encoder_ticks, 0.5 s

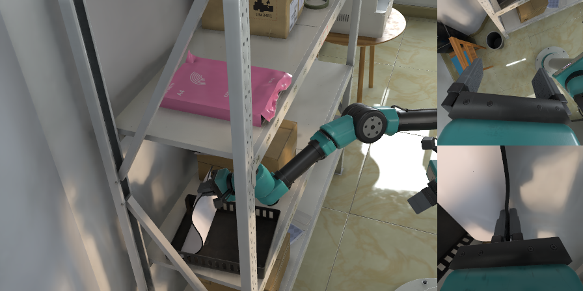R joints -19 77 47 -103 41 12, 968 28 989, 88 -25 -40, 38 -12 92, 5. L joints -3 -12 111 -5 54 125, 423 364 1255, 45 -27 -85, -77 -60 -22, 94. Camera 853 1199 2133, 4 -77 -64, -100 1 -7
1832,2918,2586,871,2519,2190,5,2012,1909,3316,1996,2662,3467,94

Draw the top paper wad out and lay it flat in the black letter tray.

1814,2853,2802,901,2529,2273,0,2012,1909,3317,1995,2662,3468,94
